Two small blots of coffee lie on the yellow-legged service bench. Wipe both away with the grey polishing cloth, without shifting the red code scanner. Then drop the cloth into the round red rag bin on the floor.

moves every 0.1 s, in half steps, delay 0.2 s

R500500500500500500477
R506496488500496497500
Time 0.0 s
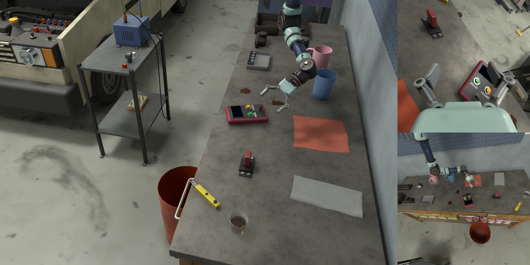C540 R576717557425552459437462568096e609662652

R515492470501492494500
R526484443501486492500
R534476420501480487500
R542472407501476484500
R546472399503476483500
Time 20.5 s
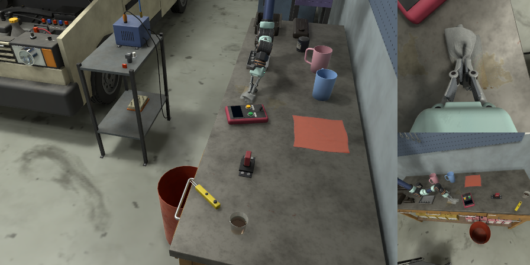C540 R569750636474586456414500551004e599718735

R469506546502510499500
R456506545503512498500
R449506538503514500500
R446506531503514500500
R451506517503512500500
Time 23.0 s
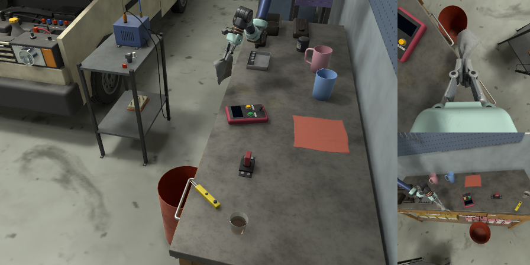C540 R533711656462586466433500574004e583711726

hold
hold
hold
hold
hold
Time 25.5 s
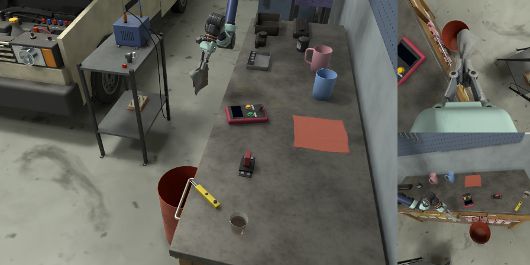C540 R496711628470586460420500560004e530711706

B531435534
B531435534
B531435534
B530436533
B528440532
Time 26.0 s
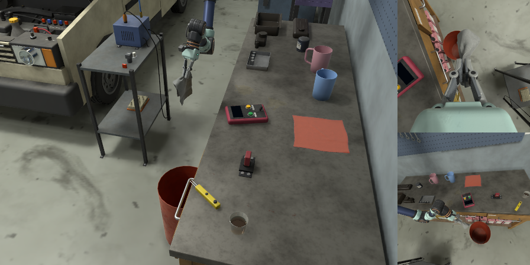C540 R479711609475586456413500550004e507711692

B526444530
B523449527
B521453524
B519458521
B517463519
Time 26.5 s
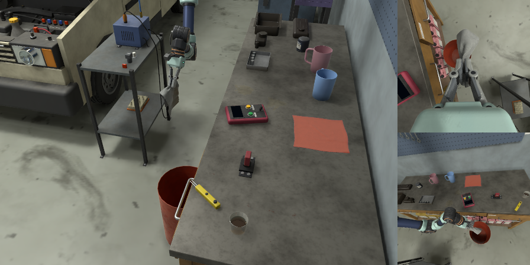C540 R464711589479586454408500540004e482711674

B514470516
B511476513
B508482509
B505489506
hold
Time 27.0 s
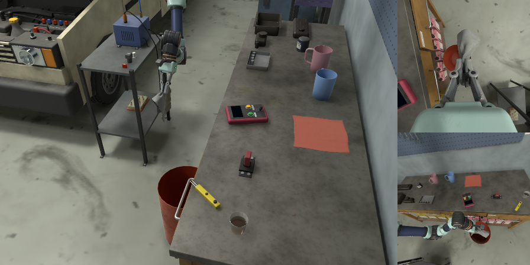C540 R457711577482586453406500535004e468711662

hold
hold
hold
hold
R502520498
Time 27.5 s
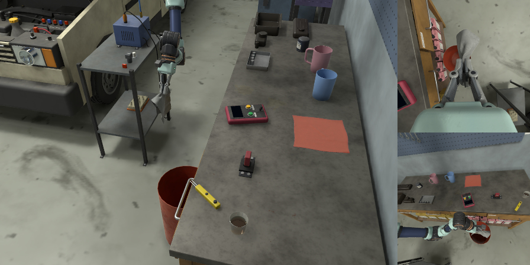C540 R457711576483586453406500534004e466711661

R504544496
R505574493500498500500
R507592491498496500500
R509608491
R511612491498498500500
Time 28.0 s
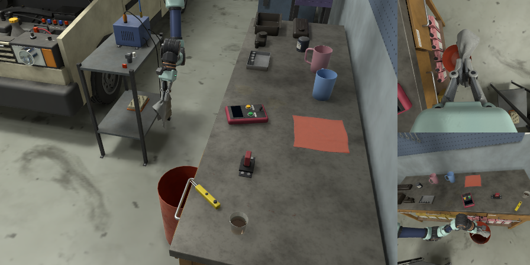C540 R458725574483587453406500533004e467714667

R511612491498496500500
R511612493
R513614493498496500500
R513612493
R513612493498496498500
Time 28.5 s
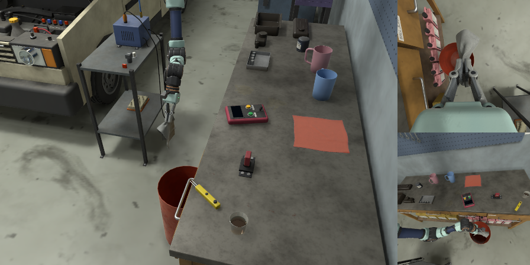C540 R460755572484586452405499531004e467718675

R513610495
R515614494498496500500
R515610494498496500500
R515606494498496500500
R514600496500496500500
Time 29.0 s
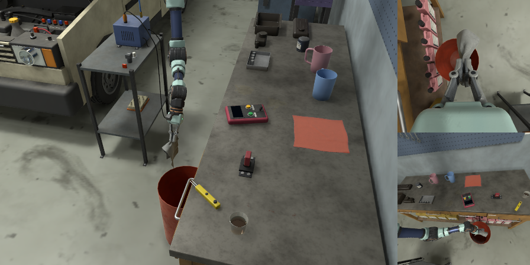C540 R464782570485586451404500529004e468718674

R512582497500496500500
R508558497
R504530500
hold
hold
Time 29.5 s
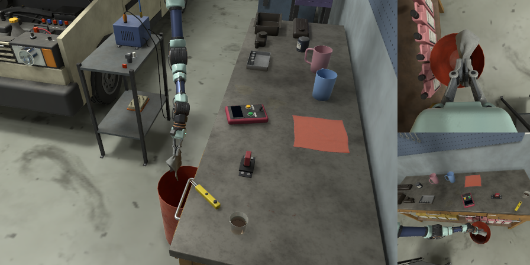C540 R466803569486586451404500527004e469712663

hold
R500502500
R500512500e500512500
R500528498e498530502
R500544500e500544500
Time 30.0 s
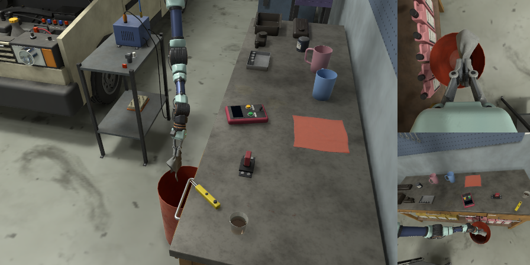C540 R467805569486586451404500527004e470712661

R500552500e499540492
R502554500500498500500e501538490
R502548498e499540494
R500544500e500542498
R500540498e500542500
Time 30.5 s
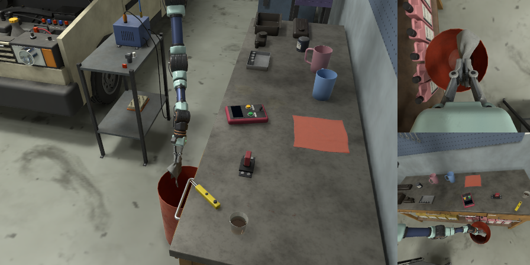C540 R467818569486586451403500526004e470723659

R500540500e498546504
R500532500e498552514
R500518500e498538516
hold
hold
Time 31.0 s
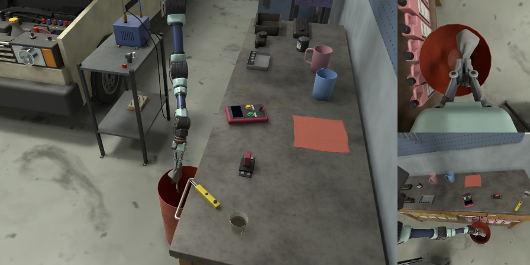C540 R467827569487586451403500526004e470735661

R500500500
hold
hold
hold
hold
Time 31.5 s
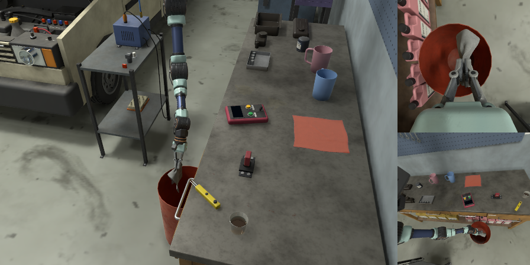C540 R467827569486586451403500526004e470735661

hold
hold
hold
hold
hold
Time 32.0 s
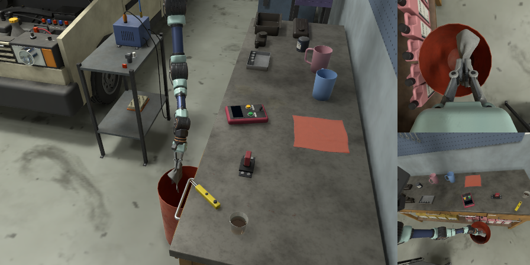C540 R467827569486586451403500526004e470735661

hold
hold
hold
R500498500500500500540
R500496500500500500540
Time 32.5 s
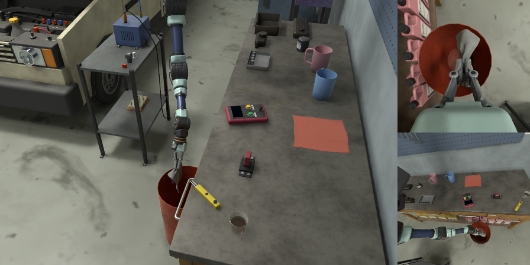C540 R467827569486586451403500526004e470735661

R500496500500500500540
R500494500500500500540
R500492500500500500540
R498490502500500500540
R493482509500502500540
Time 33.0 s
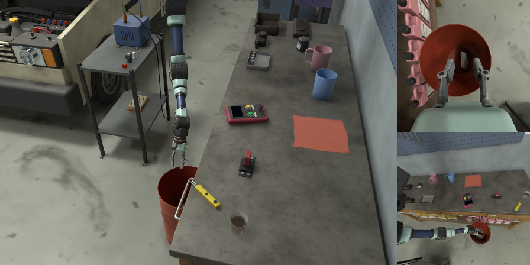C540 R467825569486586451403500526055e469736663

R486470518500504500527
R477452531500504500500
R468436540500506498500
R465428546502508498500
R467432544502508500500
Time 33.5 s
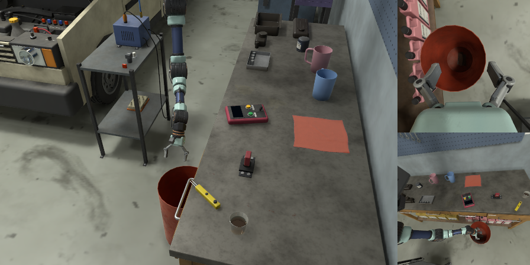C540 R462814575486586451404500529096e467742676

R471442533502506500500
R481462524502506500500
R489480511
hold
hold
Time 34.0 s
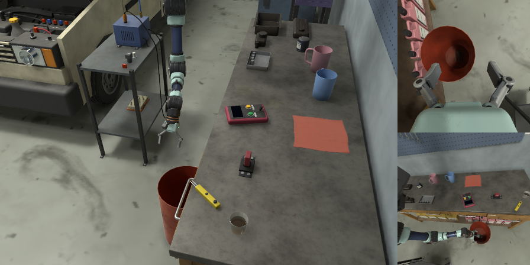C540 R456802583484587453406501534096e466745687

hold
hold
hold
hold
hold
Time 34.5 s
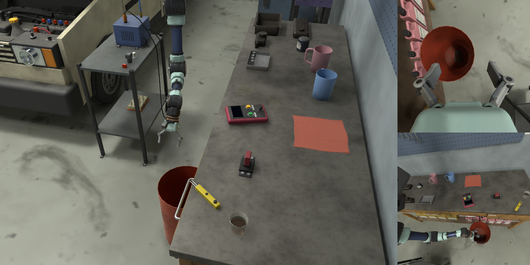C540 R456802583483587453406500534096e466745687

hold
hold
hold
hold
hold
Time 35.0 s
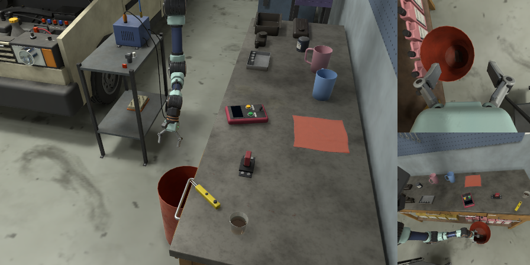C540 R456802583483587453406500534096e466745687

hold
hold
hold
hold
hold
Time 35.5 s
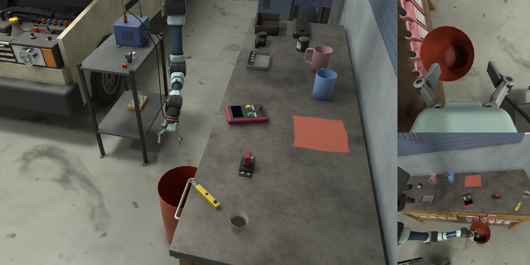C540 R456802583483587453406500534096e466745687

done
